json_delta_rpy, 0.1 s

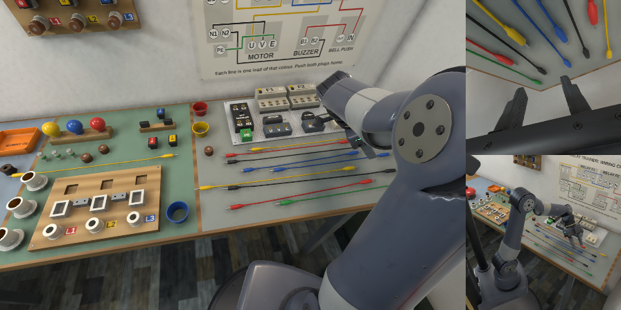R 503 -48 91, 12 -66 -74, 98 19 0, 50. Base. Head 20 52. Camera 12 179 545, 58 21 -79, 34 -94 0

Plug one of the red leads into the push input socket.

{"arm": {"position": {"x": 16.0, "y": 16.4, "z": -3.8}, "rotation": {"roll": -1.9, "pitch": -0.7, "yaw": 4.7}}}
